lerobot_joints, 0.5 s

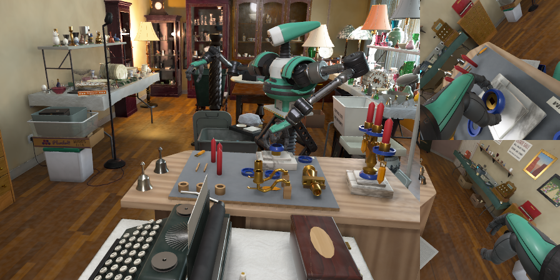R joints 66 69 -43 122 62 -72 39, 501 -232 322, 26 5 -96, 95 17 26, 40, tips 15 19 124, 24 74 125, 6 74 126, -10 40 65, -21 39 60. L joints 55 121 -83 117 134 -35 -65, 283 468 103, 0 2 -100, -83 56 1, 60, tips 15 -7 124, 24 -82 125, 6 -83 125, -10 -42 56, -22 -41 51. Torso joints 347. Base. Camera 976 1735 609, -27 -91 -32, -96 28 0
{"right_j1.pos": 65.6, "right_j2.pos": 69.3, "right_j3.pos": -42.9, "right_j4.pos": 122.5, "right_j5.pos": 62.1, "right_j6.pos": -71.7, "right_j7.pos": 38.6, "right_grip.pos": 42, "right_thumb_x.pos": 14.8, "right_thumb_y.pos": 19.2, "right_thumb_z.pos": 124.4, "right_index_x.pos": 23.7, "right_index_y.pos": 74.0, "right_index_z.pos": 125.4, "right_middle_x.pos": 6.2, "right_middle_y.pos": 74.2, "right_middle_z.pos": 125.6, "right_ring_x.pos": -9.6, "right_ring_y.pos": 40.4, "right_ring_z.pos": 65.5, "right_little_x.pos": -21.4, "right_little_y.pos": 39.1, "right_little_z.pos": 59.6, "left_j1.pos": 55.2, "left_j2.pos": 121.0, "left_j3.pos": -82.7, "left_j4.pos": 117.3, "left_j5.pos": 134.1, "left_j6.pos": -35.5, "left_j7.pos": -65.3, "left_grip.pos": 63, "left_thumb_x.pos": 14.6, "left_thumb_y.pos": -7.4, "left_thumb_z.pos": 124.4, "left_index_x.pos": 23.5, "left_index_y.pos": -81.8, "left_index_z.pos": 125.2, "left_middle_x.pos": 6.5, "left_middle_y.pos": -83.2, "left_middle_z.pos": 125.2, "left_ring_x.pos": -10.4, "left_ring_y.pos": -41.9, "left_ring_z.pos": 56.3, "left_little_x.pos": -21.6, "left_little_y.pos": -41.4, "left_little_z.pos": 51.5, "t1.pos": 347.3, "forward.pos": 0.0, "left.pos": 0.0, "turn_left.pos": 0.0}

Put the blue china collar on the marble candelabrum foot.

{"right_j1.pos": 65.6, "right_j2.pos": 69.3, "right_j3.pos": -42.9, "right_j4.pos": 122.5, "right_j5.pos": 62.1, "right_j6.pos": -71.7, "right_j7.pos": 38.6, "right_grip.pos": 42, "right_thumb_x.pos": 14.9, "right_thumb_y.pos": 18.6, "right_thumb_z.pos": 124.4, "right_index_x.pos": 23.7, "right_index_y.pos": 74.7, "right_index_z.pos": 125.3, "right_middle_x.pos": 6.1, "right_middle_y.pos": 74.9, "right_middle_z.pos": 125.6, "right_ring_x.pos": -9.6, "right_ring_y.pos": 40.4, "right_ring_z.pos": 65.6, "right_little_x.pos": -21.2, "right_little_y.pos": 39.2, "right_little_z.pos": 59.6, "left_j1.pos": 55.2, "left_j2.pos": 119.6, "left_j3.pos": -84.4, "left_j4.pos": 116.7, "left_j5.pos": 133.8, "left_j6.pos": -33.9, "left_j7.pos": -66.2, "left_grip.pos": 47, "left_thumb_x.pos": 16.1, "left_thumb_y.pos": -24.4, "left_thumb_z.pos": 123.4, "left_index_x.pos": 22.7, "left_index_y.pos": -73.2, "left_index_z.pos": 124.5, "left_middle_x.pos": 6.4, "left_middle_y.pos": -74.6, "left_middle_z.pos": 124.0, "left_ring_x.pos": -10.6, "left_ring_y.pos": -42.1, "left_ring_z.pos": 55.9, "left_little_x.pos": -21.3, "left_little_y.pos": -41.4, "left_little_z.pos": 51.0, "t1.pos": 347.3, "forward.pos": -0.1, "left.pos": 0.1, "turn_left.pos": 0.0}
